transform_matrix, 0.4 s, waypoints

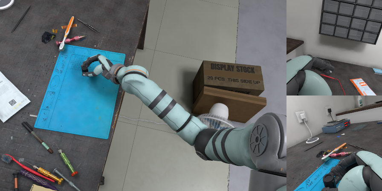R 541 -491 816, 81 27 -52, 31 -95 -1, 15, tips 13 24 104, 18 52 105, 4 53 105. L 513 57 1033, 37 -74 -56, -91 -42 -3, 81, tips 13 10 103, 18 -89 104, 3 -89 105. Camera 309 -54 1591, 2 -45 -89, -98 -20 8
right matrix: 0.495 0.308 0.812 0.541 0.155 -0.951 0.266 -0.491 0.855 -0.006 -0.519 0.816; gripper: 0.015; thumb: 0.013 0.024 0.104; index: 0.018 0.052 0.105; middle: 0.004 0.053 0.105
left matrix: 0.212 -0.906 0.366 0.513 -0.517 -0.422 -0.744 0.057 0.829 -0.031 -0.558 1.033; gripper: 0.081; thumb: 0.013 0.010 0.103; index: 0.018 -0.089 0.104; middle: 0.003 -0.089 0.105

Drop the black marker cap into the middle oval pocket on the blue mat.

right matrix: 0.502 0.339 0.796 0.612 0.182 -0.941 0.286 -0.461 0.845 0.001 -0.534 0.822; gripper: 0.001; thumb: 0.013 0.030 0.102; index: 0.018 0.048 0.104; middle: 0.004 0.050 0.104
left matrix: 0.212 -0.906 0.366 0.514 -0.517 -0.422 -0.745 0.057 0.829 -0.032 -0.558 1.032
